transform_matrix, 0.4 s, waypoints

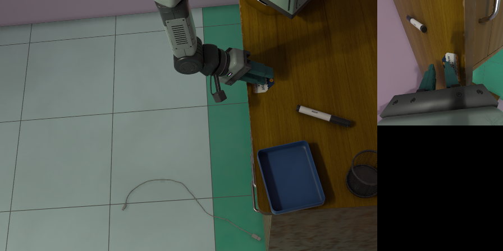R 256 167 26, -58 59 -57, 40 -40 -82, 25. Camera 834 619 1251, -25 -37 -89, -68 73 -11
matrix: 0.710 0.400 -0.580 0.256 0.704 -0.399 0.587 0.167 0.003 -0.825 -0.565 0.026; gripper: 0.025

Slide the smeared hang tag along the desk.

matrix: 0.710 0.404 -0.576 0.280 0.704 -0.405 0.584 0.143 0.003 -0.820 -0.572 0.026; gripper: 0.026
